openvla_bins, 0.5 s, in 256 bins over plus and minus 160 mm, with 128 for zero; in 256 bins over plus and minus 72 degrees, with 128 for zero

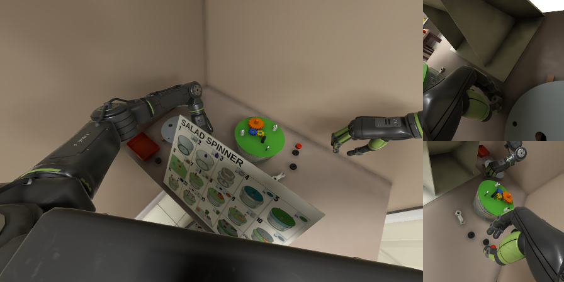R 398 27 464, 0 56 83, -87 -41 28, 21, tips 15 29 125, 24 65 126, 7 65 125, -10 40 66, -21 40 59. L -51 1 705, 0 55 83, -37 -78 51, 7, tips 14 -35 124, 24 -58 126, 6 -57 125, -9 -41 60, -21 -40 54. Base. Head 9 56. Camera 604, 0 -56 -83

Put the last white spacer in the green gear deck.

128 128 128 128 128 128 57 128 128 128 128 128 128 128 128 128 128 128 128 128 128 128 132 104 95 128 126 125 0 128 128 128 128 129 128 128 129 128 127 127 126 128 127 126 128 128 128 128 128
